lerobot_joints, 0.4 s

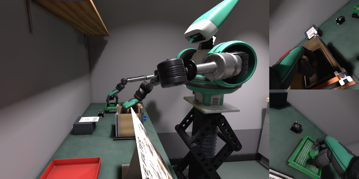R joints 46 58 -51 72 64 -47 8, 579 -424 65, -2 -1 -100, 100 3 -2, 35, tips 15 22 124, 23 72 125, 6 73 125, -10 41 64, -22 40 57. L joints 87 19 -109 104 42 -74 100, 451 -33 98, 0 0 -100, -100 -1 0, 19, tips 15 -30 124, 23 -63 125, 6 -64 125, -10 -40 60, -21 -40 54. Torso joints 366. Base. Camera 473 798 450, -7 -98 -21, -100 7 0
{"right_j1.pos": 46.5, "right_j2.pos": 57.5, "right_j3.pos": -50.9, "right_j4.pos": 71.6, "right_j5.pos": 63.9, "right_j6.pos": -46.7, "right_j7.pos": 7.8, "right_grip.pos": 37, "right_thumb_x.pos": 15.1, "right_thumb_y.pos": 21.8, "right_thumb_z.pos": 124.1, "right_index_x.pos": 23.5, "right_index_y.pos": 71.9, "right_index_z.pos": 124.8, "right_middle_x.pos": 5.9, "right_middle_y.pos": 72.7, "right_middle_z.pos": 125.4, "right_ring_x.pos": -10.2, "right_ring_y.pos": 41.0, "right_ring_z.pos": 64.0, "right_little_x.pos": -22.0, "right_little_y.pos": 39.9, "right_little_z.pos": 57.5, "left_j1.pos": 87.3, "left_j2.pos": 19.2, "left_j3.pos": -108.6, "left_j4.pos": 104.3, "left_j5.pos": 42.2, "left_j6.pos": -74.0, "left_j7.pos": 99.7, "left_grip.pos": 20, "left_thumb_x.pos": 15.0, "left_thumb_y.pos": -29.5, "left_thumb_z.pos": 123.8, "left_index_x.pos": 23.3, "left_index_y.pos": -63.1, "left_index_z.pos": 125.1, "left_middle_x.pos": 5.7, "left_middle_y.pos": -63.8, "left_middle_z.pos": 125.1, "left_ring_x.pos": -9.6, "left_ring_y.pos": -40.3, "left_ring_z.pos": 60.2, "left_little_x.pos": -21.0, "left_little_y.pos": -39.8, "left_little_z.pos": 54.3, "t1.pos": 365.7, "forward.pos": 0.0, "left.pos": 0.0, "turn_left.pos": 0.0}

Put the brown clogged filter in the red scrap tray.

{"right_j1.pos": 52.9, "right_j2.pos": 61.7, "right_j3.pos": -48.6, "right_j4.pos": 77.3, "right_j5.pos": 67.9, "right_j6.pos": -56.5, "right_j7.pos": 5.8, "right_grip.pos": 37, "right_thumb_x.pos": 15.3, "right_thumb_y.pos": 21.7, "right_thumb_z.pos": 124.1, "right_index_x.pos": 23.5, "right_index_y.pos": 71.2, "right_index_z.pos": 124.8, "right_middle_x.pos": 5.9, "right_middle_y.pos": 73.1, "right_middle_z.pos": 125.4, "right_ring_x.pos": -10.2, "right_ring_y.pos": 39.8, "right_ring_z.pos": 66.1, "right_little_x.pos": -20.9, "right_little_y.pos": 39.6, "right_little_z.pos": 59.1, "left_j1.pos": 93.2, "left_j2.pos": 21.1, "left_j3.pos": -104.0, "left_j4.pos": 108.2, "left_j5.pos": 49.3, "left_j6.pos": -78.0, "left_j7.pos": 96.5, "left_grip.pos": 4, "left_thumb_x.pos": 15.9, "left_thumb_y.pos": -43.3, "left_thumb_z.pos": 119.8, "left_index_x.pos": 22.7, "left_index_y.pos": -57.5, "left_index_z.pos": 123.6, "left_middle_x.pos": 5.6, "left_middle_y.pos": -56.8, "left_middle_z.pos": 122.2, "left_ring_x.pos": -9.6, "left_ring_y.pos": -41.3, "left_ring_z.pos": 57.2, "left_little_x.pos": -21.0, "left_little_y.pos": -40.8, "left_little_z.pos": 52.3, "t1.pos": 364.1, "forward.pos": 0.0, "left.pos": -0.1, "turn_left.pos": 0.0}
